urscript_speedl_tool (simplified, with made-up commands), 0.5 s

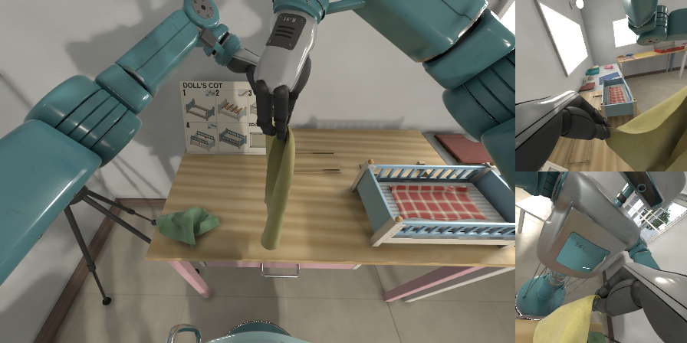R 32 187 248, 0 100 0, -51 0 -86, 0, tips 16 42 125, 21 51 126, 6 46 125. L 27 260 415, 21 87 -44, -94 5 -34, 0, tips 15 -45 125, 22 -51 126, 5 -47 126. Base. Head 0 49. Camera 1420, 0 75 66, 100 0 0

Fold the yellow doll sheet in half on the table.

right: speedl(in_tool([0.012, 0.030, 0.009, 0.00, 0.00, -0.38]), a=5)
right: rq_move(254)
right: set_thumb([0.000, 0.000, 0.000])
right: set_index([0.000, 0.000, 0.000])
right: set_middle([0.000, 0.000, 0.000])
left: speedl(in_tool([0.025, -0.008, -0.065, -0.14, -0.53, 0.35]), a=5)
left: rq_move(255)
left: set_thumb([0.000, 0.000, 0.000])
left: set_index([0.000, 0.000, 0.000])
left: set_middle([0.000, 0.000, 0.000])
set_base([0.000, 0.000, 0.000])
set_head([0.00, 0.00])
